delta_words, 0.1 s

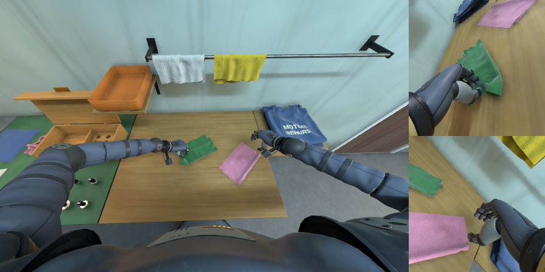R 276 612 386, -7 98 18, -33 -19 93, 45, tips 15 17 124, 21 77 126, 4 77 125, -12 77 122, -27 79 110. L -128 741 389, 4 100 3, -85 5 -53, 2, tips 16 -42 121, 21 -58 124, 4 -59 124, -12 -58 122, -28 -60 109. Base. Head -3 54. Camera 1554, 0 81 58, 100 0 0

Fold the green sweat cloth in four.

R right 0 open 1t500500500i500501500m500500500r500500500l500500500 L right 2 down 1 away 1 tipaway 0 close 2t501493498i500505499m500503500r500502500l500502500 B500500500 E500500
